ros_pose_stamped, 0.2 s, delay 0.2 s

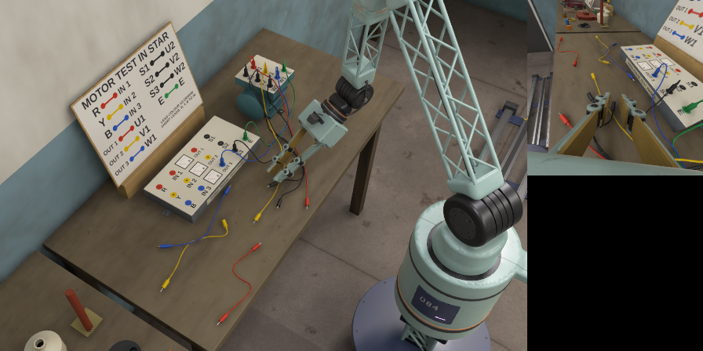R 58 -581 858, 69 -33 -64, -43 -90 0, 24. Base. Camera 1029 17 2281, -51 -35 -78, -55 83 -1
pose: {position: {x: 0.0579, y: -0.5812, z: 0.8577}, orientation: {x: 0.884, y: -0.200, z: 0.412, w: 0.095}}
gripper: {position: 0.0242}
base: {forward: 0.0000, left: 0.0000, turn_left: 0.000}

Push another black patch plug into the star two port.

pose: {position: {x: 0.0573, y: -0.5802, z: 0.8388}, orientation: {x: 0.882, y: -0.207, z: 0.410, w: 0.099}}
gripper: {position: 0.0182}
